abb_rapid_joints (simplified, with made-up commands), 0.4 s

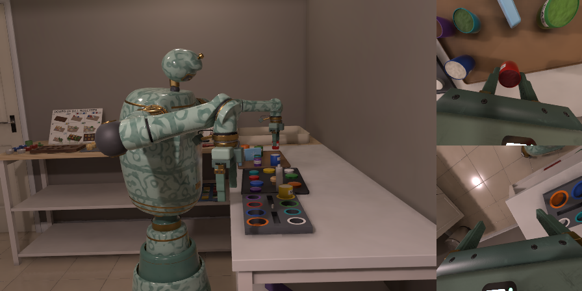R joints 99 84 -79 110 137 -125 70, 402 -448 192, 1 -1 -100, -1 100 -1, 110. L joints 84 84 -80 59 123 -104 -2, 377 700 102, 0 1 -100, 17 99 1, 39. Torso joints 310. Base. Camera 652 -1350 490, -28 94 -19, 96 28 -4
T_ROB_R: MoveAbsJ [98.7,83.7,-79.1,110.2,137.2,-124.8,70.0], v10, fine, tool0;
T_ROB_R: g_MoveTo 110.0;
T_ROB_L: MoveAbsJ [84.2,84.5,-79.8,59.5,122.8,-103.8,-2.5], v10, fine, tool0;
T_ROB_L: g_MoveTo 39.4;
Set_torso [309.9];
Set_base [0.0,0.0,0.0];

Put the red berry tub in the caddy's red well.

T_ROB_L: MoveAbsJ [84.6,90.6,-77.5,85.5,125.1,-108.4,19.3], v300, fine, tool0;
T_ROB_L: g_MoveTo 29.5;
Set_base [0.0,-0.1,0.0];
